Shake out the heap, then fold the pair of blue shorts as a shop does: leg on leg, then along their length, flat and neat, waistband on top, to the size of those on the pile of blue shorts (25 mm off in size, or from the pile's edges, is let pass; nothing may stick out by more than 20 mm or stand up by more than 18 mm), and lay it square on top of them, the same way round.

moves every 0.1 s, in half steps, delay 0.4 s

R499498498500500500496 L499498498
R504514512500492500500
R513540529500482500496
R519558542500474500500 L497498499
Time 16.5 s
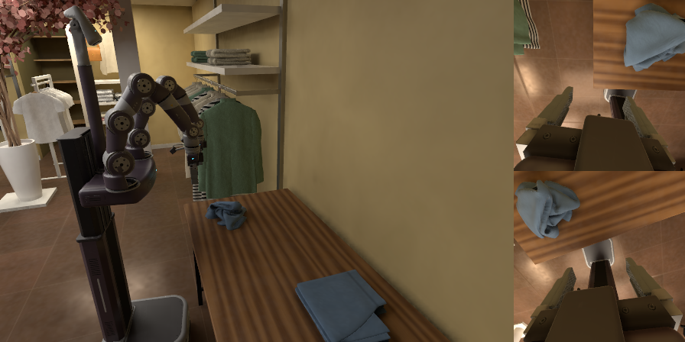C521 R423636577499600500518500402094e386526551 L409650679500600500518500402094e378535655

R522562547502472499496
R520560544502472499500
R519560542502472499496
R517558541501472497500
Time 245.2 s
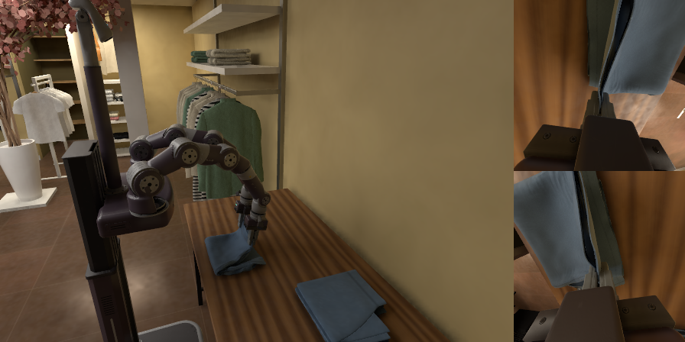C521 R489704546478597492592523532008e466593526 L476704583478597493408477468007e447592582

hold
hold
hold
R505504502 L505506502
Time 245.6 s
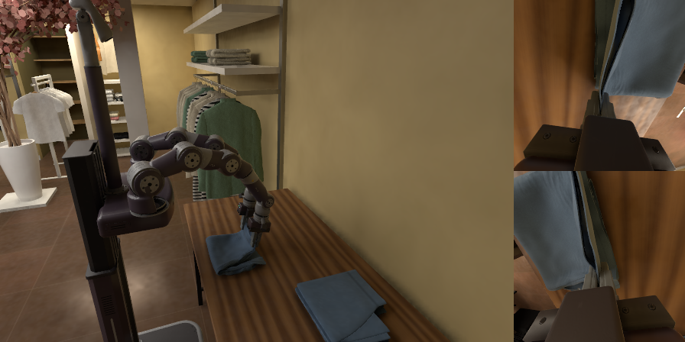C521 R491706546477597492592524532008e467597526 L478706584477597492408476468007e447597583

R513510502499502498500 L511512503
R514514502 L512514505
R513514502500500500520 L512512505500500500521
R505508502 L506508503
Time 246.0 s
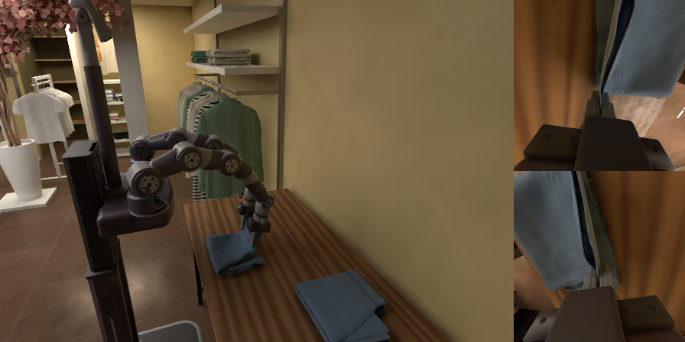C521 R491706546477597492592524532008e467597526 L478706584477597492408476468007e447597583

hold
L497498499
hold
hold
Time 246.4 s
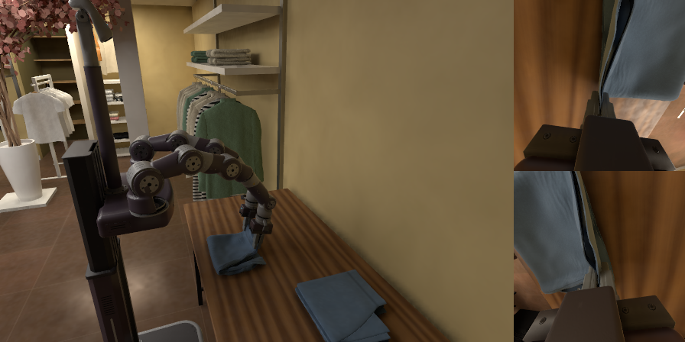C521 R494710547477597492592524531028e468603526 L481709585477597492408476468025e447603583

hold
hold
hold
hold
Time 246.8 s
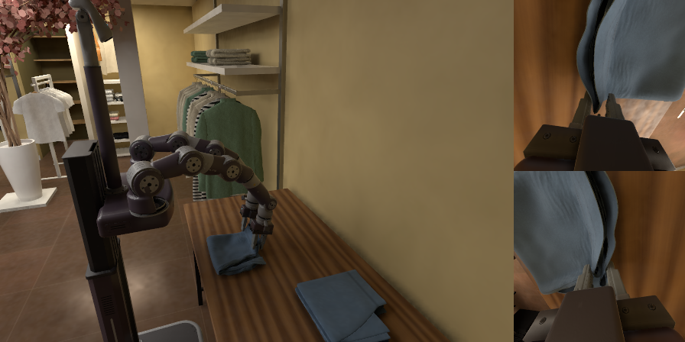C521 R494710547477597492592524531028e468603526 L481709585477597492408476468028e447603583

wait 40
R500498500501500497522 L500498500499500498522
R508498503502500495500 L508498503502500495500
R517496507503500489533 L517496507503500489530
R525496509505500484500 L525496509505500484500
R530494509507500478510 L531494511507500478510
R532494510508500476500 L532494510509500478500
R528494510509500478500 L528494510509500478500
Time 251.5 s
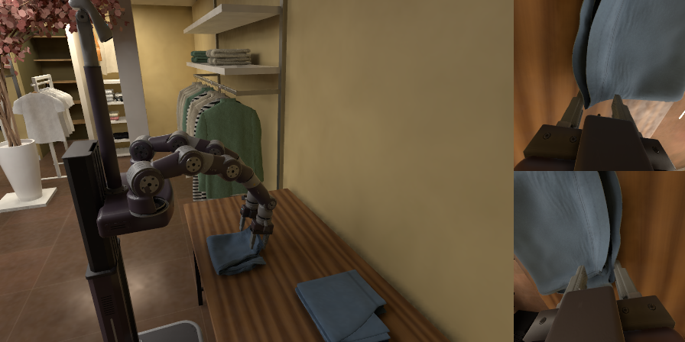C521 R496710548480598493592521532065e468602526 L483709585480598493408479468065e447602583

R517496507 L519496506
R505496502502500495500 L505498502502500495500
R500498500
hold
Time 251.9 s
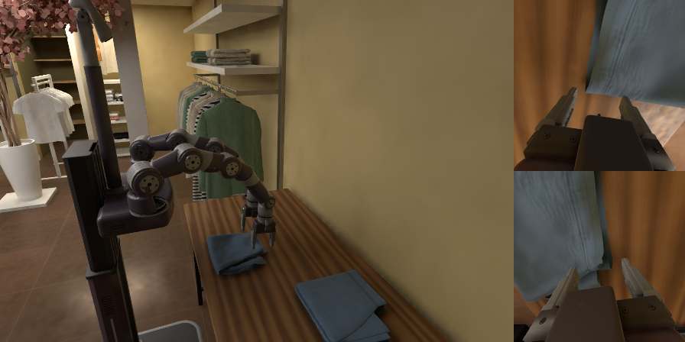C521 R501709550493600497594508532080e467599526 L488709587492600497406492468080e447600583

R499496498 L497496499
R504486500503500496500 L503486501502500495500
R510476502505500493500 L509476504503500489500
R513472504507500487500 L513470504502500486500
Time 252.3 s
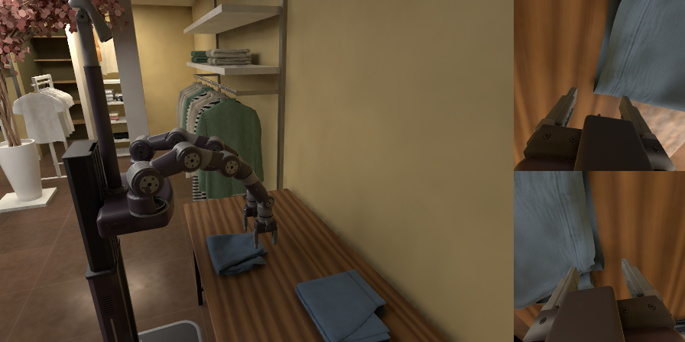C521 R504709551499600500595501532080e467598526 L491709588498600499405498467080e447599583

R515472503509500486503 L516470505502500483503
R516474505510498484500 L517474507503500480500
R521476505510498481500 L517478507503500480504
R522482507512500480500 L522480507503500476500
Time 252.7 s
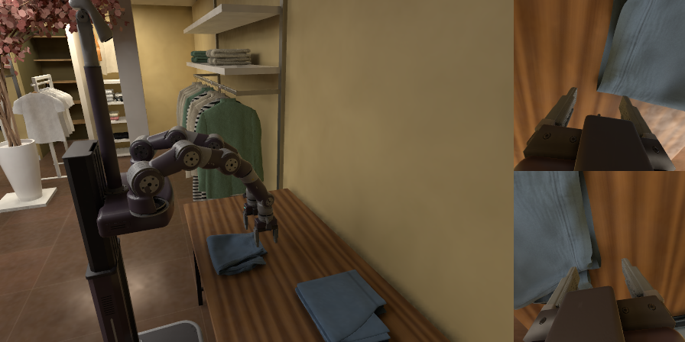C521 R506706551503600502595497532080e467596525 L493706589503600501405504467080e447595583

R524484508515500477503 L524484508504502473506
R524486508516498474500 L524486508505502470500
R524486508515498472500 L525484509504502469500
R527486509515498472500e487506489 L526484511505502470500e496498502
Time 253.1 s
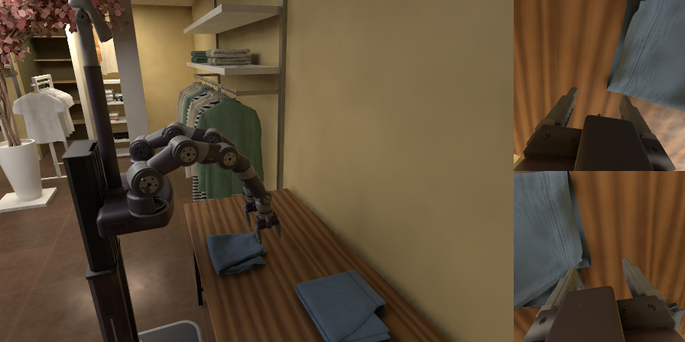C521 R510701552515598509593483532083e466589524 L497701590518598503407518468084e446589583

R527486509515498472503e493508490 L528488510507502469500e497506504
R530486509513498473500e501504497 L530486509507502469500e495512503
R531486508512498476500 L530486509506502472504
R531488508509498478500 L531488511506500477500
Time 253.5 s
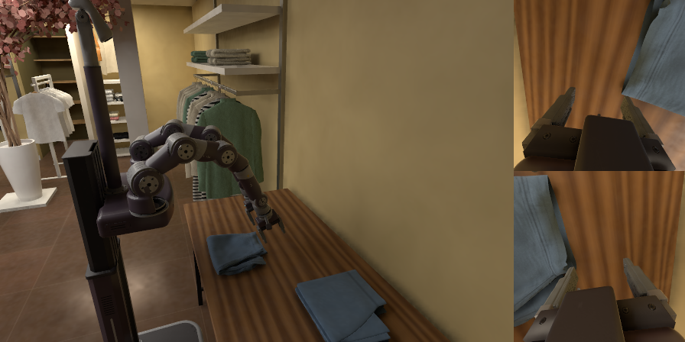C521 R517698554535591522586459530086e464587521 L503698593541591506414541470086e444586584

R531488508507500478500 L531488511507500478500
R531490508505502479500 L531490511508500480500
R533490508505502479504 L532490513509498482503
R536490508503504480500 L532490515511494483500
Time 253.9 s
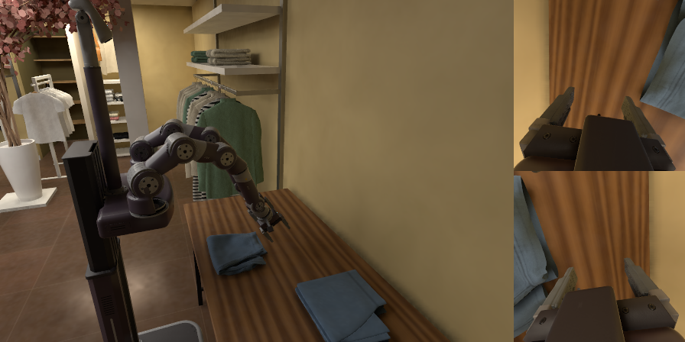C521 R523696556551581530577442527089e464589521 L510695595558581509423558473090e443588584

R537492506499508480500 L532492515512494485500
R538492507497510481500 L535494516513492486500
R534494505495510482500 L533494516512490489500
R522494502498506488500 L519496510510492493500
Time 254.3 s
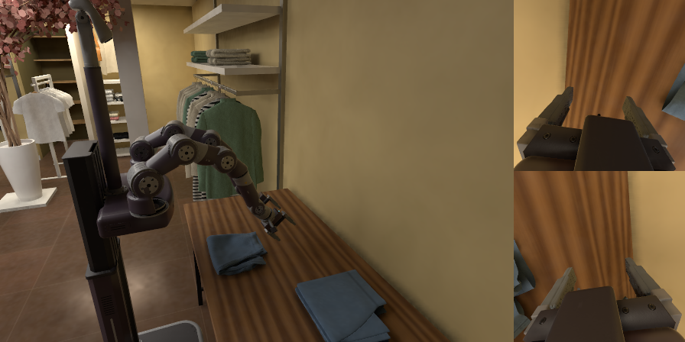C521 R530694558561573531569432524093e464592521 L516694597567573514431568476093e443591584

hold
R497496499 L497496499
hold
hold
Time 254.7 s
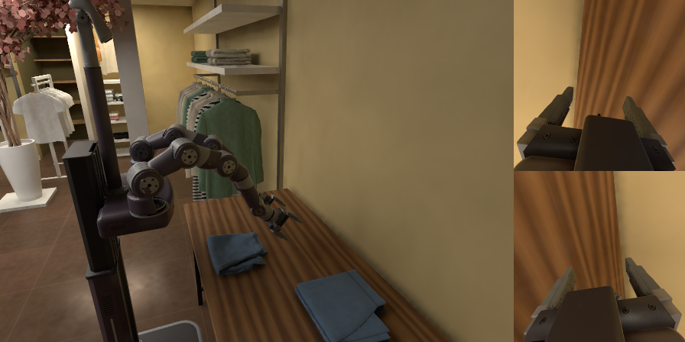C521 R538693560571565526561424521093e465597523 L524693601572565524439576479093e445597582

hold
B497500500
B489499500
B476498500
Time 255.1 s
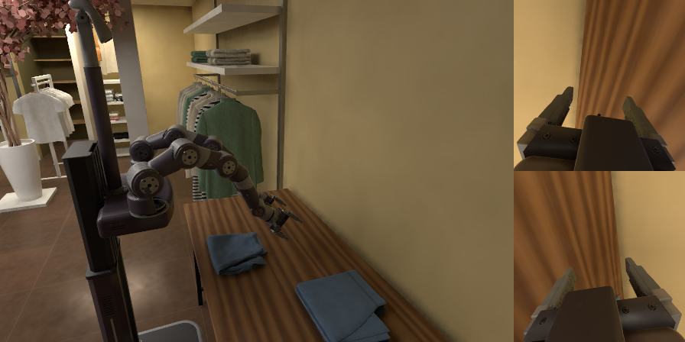C521 R538693559572564526561423521093e464598524 L524693601572564526439577479093e445597582

B463497500
B452497499
B444496499
B438495499
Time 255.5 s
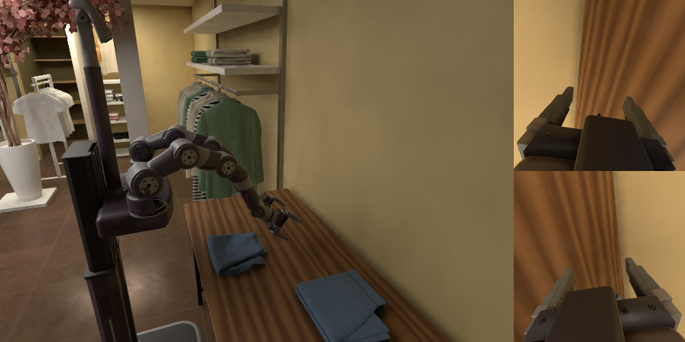C521 R537694559572565525561424521093e463598523 L522694600572565525439576479093e443597581

B435495500
B434495500
B437496500
B442496499
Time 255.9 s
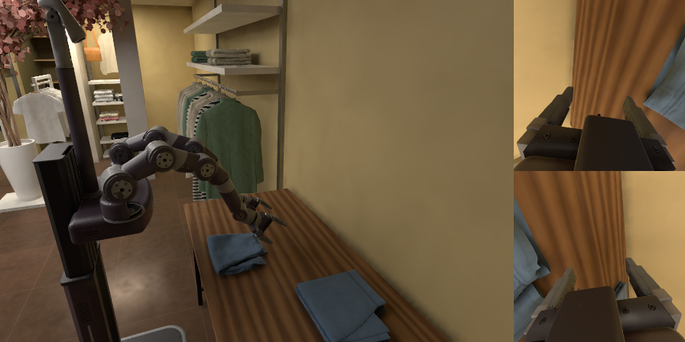C521 R516693549572564525561423521093e445597515 L502693590572564525439577479093e426597573

B450496499
B460497500
B472498500
B485499500
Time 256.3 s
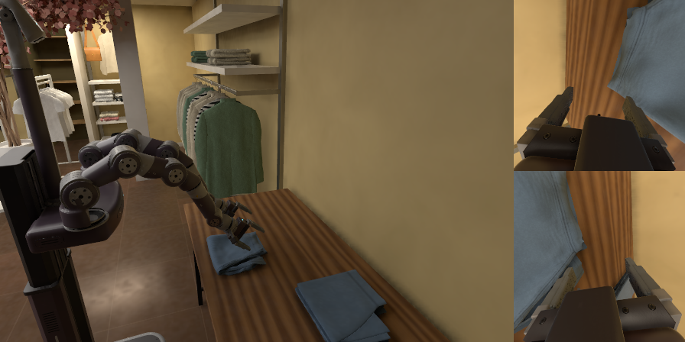C521 R489693536572564525561423521093e415598501 L474693578572564525439577479093e396598559

hold
hold
hold
hold
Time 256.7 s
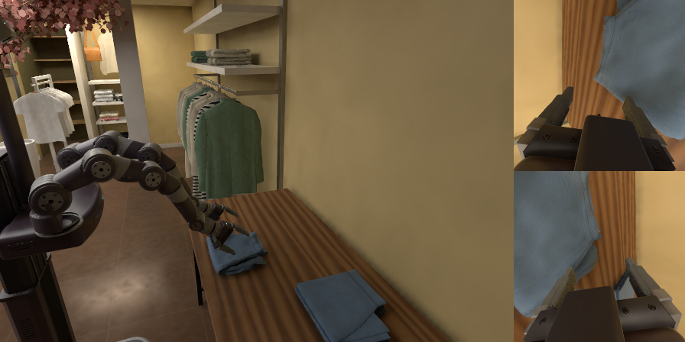C521 R477693531573564525561423521093e405598496 L463692572573564525439577479093e385598554

hold
hold
hold
hold
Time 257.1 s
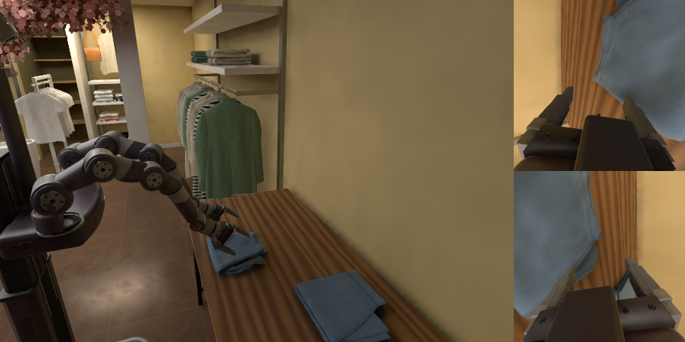C521 R478694531572564525561424521093e404598495 L464694573572565525439576479093e384598554

R491516505 L494516497
R484532508 L487532493
R482538509 L487536493
R488532506 L490530494
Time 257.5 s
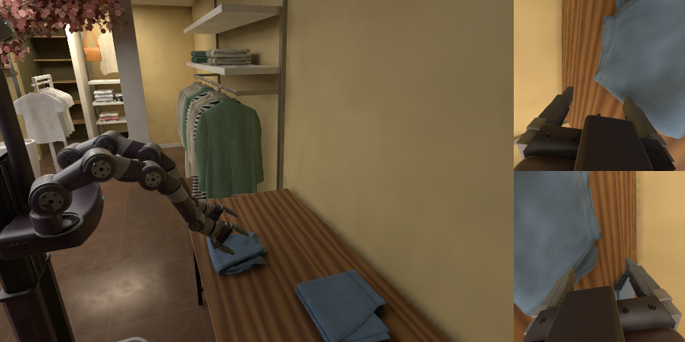C521 R477693531572564525561423521093e404598495 L463693572572564525439577479093e384597553

R490526503 L494524497
R493522499 L496518497
R497518499 L497516499
R497514499 L496514500
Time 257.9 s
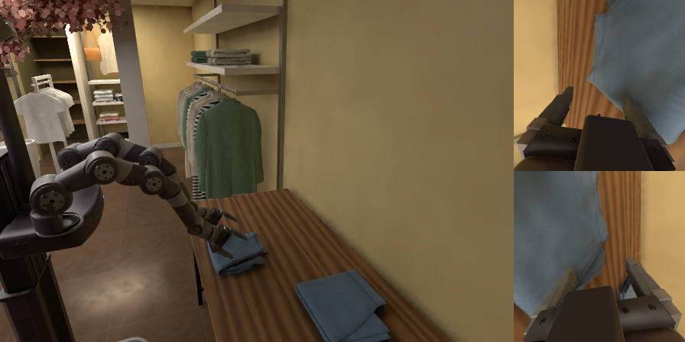C521 R475700533572564525561423521093e403603497 L462699571572564525439577479093e384602553

R497510499 L496510500
R497506499 L497508499
hold
R499500498
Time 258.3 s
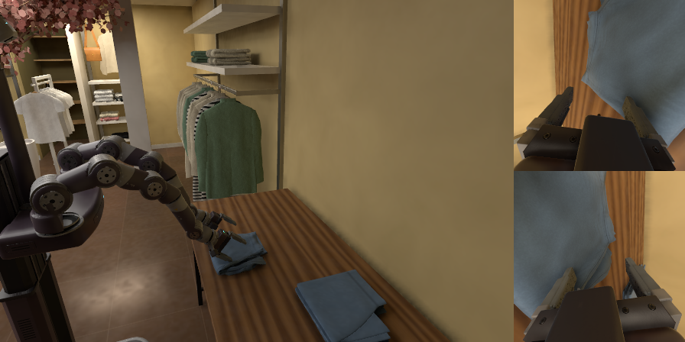C521 R474705533572564525561423521093e402609497 L461704571572564525439577479093e384608553

hold
hold
hold
R497500499 L497500499
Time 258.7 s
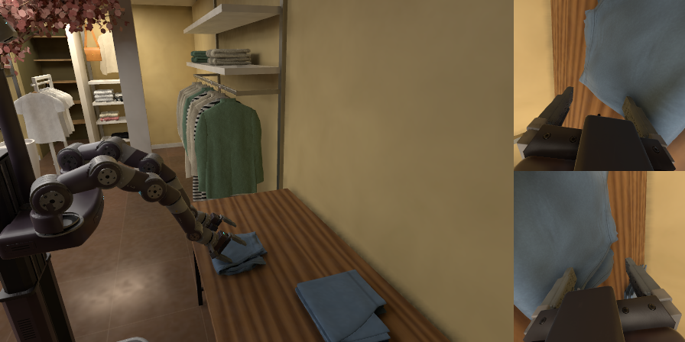C521 R474706533572564525561423521093e402610497 L461705571572564525439577479093e384609553

R497502499
R492502497 L492500497
R487500496 L487500496
R478500493 L478500493
R473500491 L473500491
R469500489 L470500491
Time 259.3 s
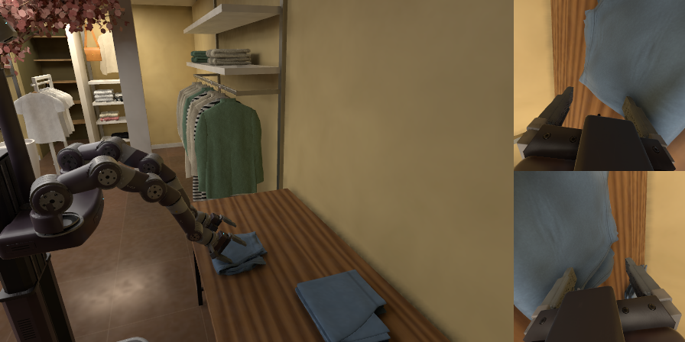C521 R474706533572564525561423521092e402610497 L461705571572564525439577479093e384609553

R472500490 L472500490
R481500494 L483500493
R490500498498500501500 L492500497
hold
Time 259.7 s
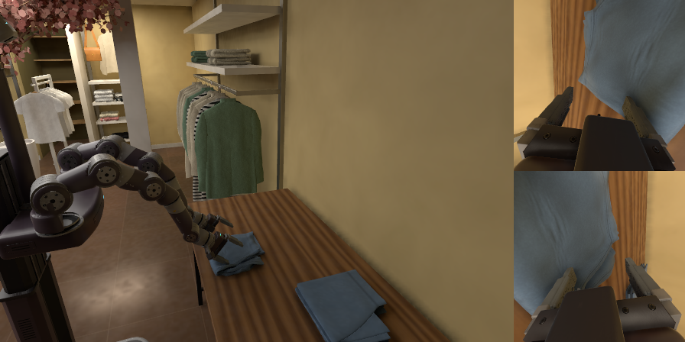C521 R470706531573564525561423521092e401609497 L457706570572564525439577479093e383607552

R497500499
hold
R495500498
R487500496 L487500496
